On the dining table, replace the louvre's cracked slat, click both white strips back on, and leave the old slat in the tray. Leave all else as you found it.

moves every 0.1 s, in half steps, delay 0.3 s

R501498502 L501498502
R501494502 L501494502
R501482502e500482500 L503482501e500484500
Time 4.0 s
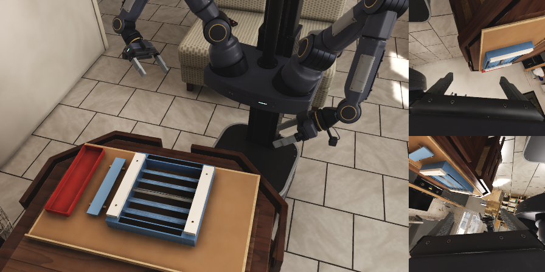C548 R454697508553546428559540570110e467608567 L557708435417555509470468410110e621608466

R503466501e500466500 L503466501e499466498
R503450501e502452499 L503450501e501454502
R503444501e506450500 L501446502e500450506
R501448502e504454501 L501450502e499454504
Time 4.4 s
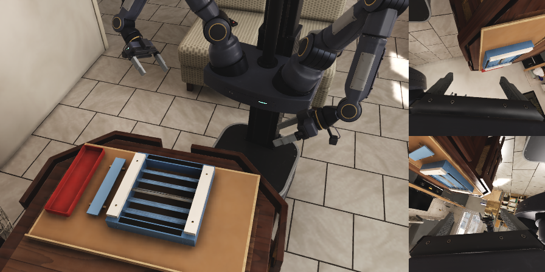C548 R454694508553546428559540570110e467607567 L557706435417555509470468410110e621606466

R500452500e503456501 L501452502e501454502
R500458500e498458501 L501456502e500458500
R503458501e497458499 L503458501e499458498
R503460503e496458499 L503462501e500460494
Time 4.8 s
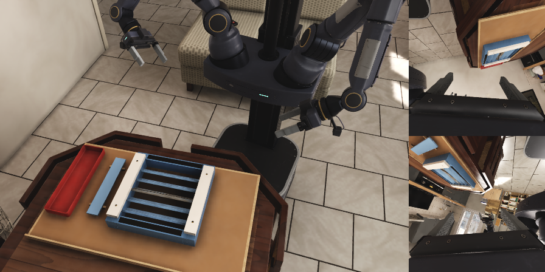C548 R454684508553546428559540570110e468597567 L557695436417555509470468410110e621596467

R503470501e491464499 L503470501e500464487
R501486502 L501484502e499480490
R501496502 L501496502
hold
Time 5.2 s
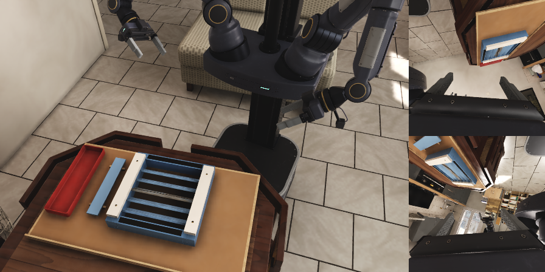C548 R454675508553546428559540570110e468588567 L557687435417555509470468410110e621588467

hold
hold
hold
B500498505
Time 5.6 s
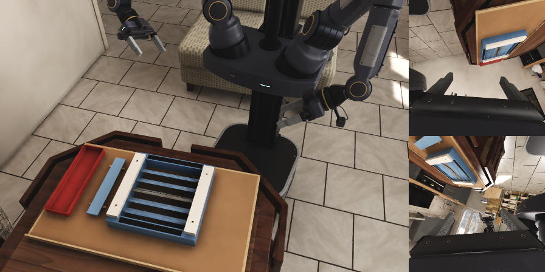C548 R454675508553546428559540570110e467585567 L557686435417555509470468410110e621585465

B500495513
B499491524
B499488534
B499484543
B499481551
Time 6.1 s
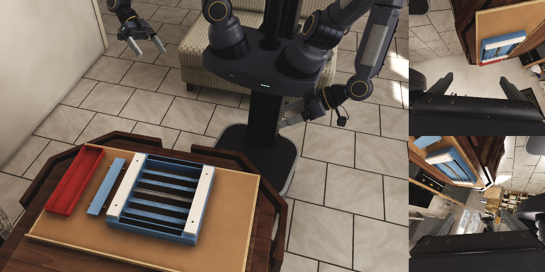C548 R454675507554546429558540570110e466585565 L558686436417555507471468410110e622585467

B499478559
B499476566
B499473572
B499471579
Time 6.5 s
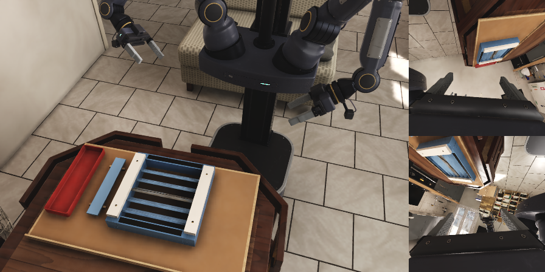C548 R453675497562546436550540577110e459585557 L566686439417555497482468407110e625585477

B499470580
B499469585
B499468586
B499468586
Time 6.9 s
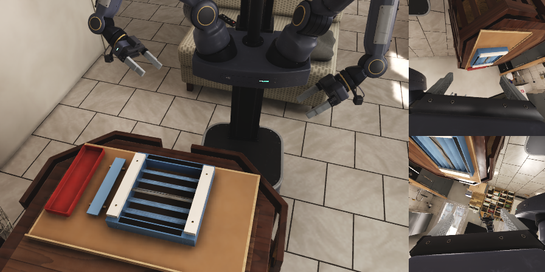C548 R455675483572546448535540584110e449585540 L576686445418555483498468405110e628585496

B499469584
B499470583
B499471578
B499473573
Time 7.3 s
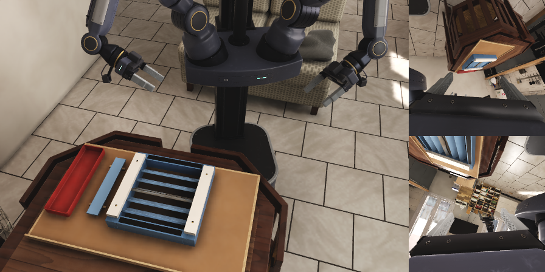C548 R463675463583546469512540591110e442585519 L589686458426555462524468408110e627585519

B499475568
B499478561
B499481551
B499484544
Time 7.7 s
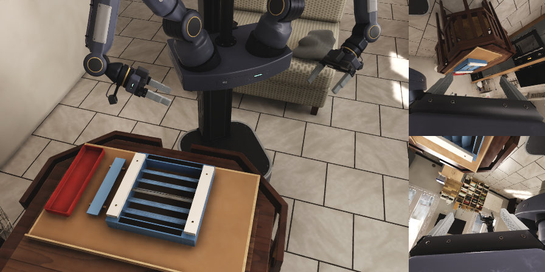C548 R473675447588546489491540591110e440585497 L597686472436555446544468416110e620585539

B499487534
B499491524
B500495514
hold
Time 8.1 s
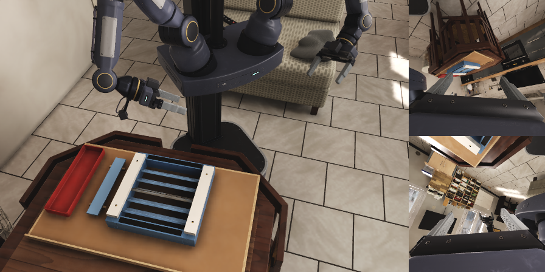C548 R483675438589546503477540589110e442585483 L601686482446555437556468424110e614585552

hold
hold
hold
hold
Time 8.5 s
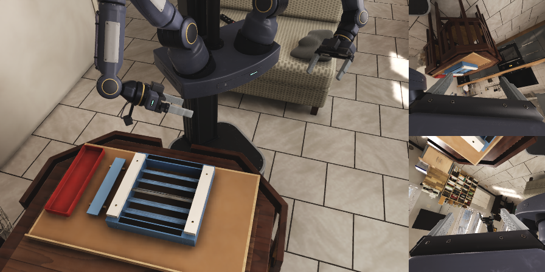C548 R486675436589546507473540587110e443585478 L602686485449555434560468427110e611585555

hold
R489510498492498509460 L483504493498510494460
R474526492486494520460 L461510484495520487460
R457544485476490534460 L433518470494534477460
R442560480467486545500 L410526459491546469500
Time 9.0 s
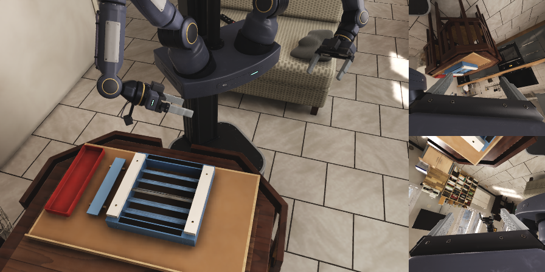C548 R486675436589546507473540587110e443585478 L602686485449555434560468426110e611585555

R431570473461484554500 L394530450488554464460
R424572469459484559460 L388534445487558462460
R421572468456484562473 L383534443484560461460
R419572467456484562500 L383534443480560460460
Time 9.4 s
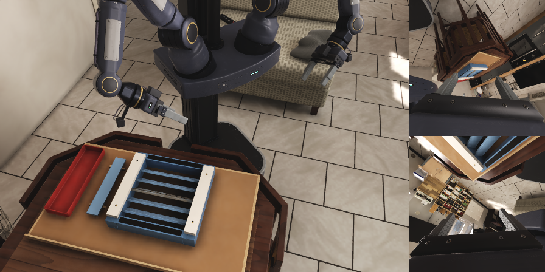C548 R478683433576564503458546578097e444585479 L590690479443561444536458417080e611586549

R421570468457484559500 L387532444479558463460
R421570466456484562500 L384534440476560462460
R422566463458484561500 L386532440473558465460
R421564466458484561500 L386532440469558466500
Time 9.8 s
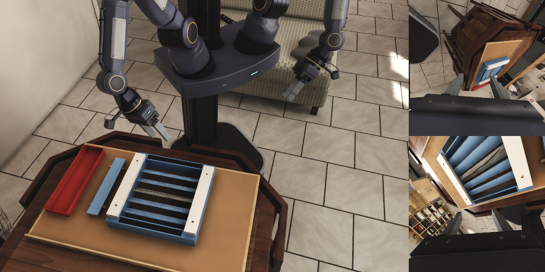C548 R464697427549587489434545560070e445584480 L569696468441570460493446416061e609590532

R424560469459484559500 L386532438468556469500
R431550473463486551500 L387532437468554469500
R450536477469490540500 L387532437467554471500
R469524485477494527500 L389530437465554472500
